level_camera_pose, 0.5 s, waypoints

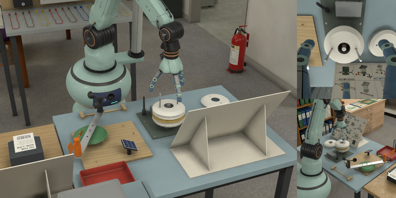R 91 791 1477, 2 100 0, 99 -2 -15, 142, tips 0 -82 147, 71 41 146, -71 41 147. Base. Camera 979, 0 49 87, 100 0 0
R523698619502600500599498485142t500500500i500500500m500500500 B500500500

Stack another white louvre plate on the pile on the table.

R521719619501600500599499485142m501499499
